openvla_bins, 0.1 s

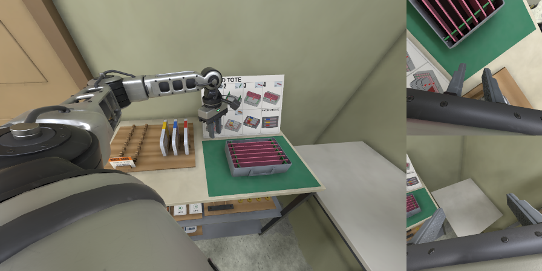R 470 -7 -77, 54 -10 83, 84 -3 -55, 110. L 48 -11 549, 12 80 58, -71 48 -52, 30. Base. Head 42 43. Camera 502, 0 -73 -68

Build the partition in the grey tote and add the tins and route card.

128 128 128 128 128 128 255 113 123 131 127 139 138 69 128 128 128 128 128
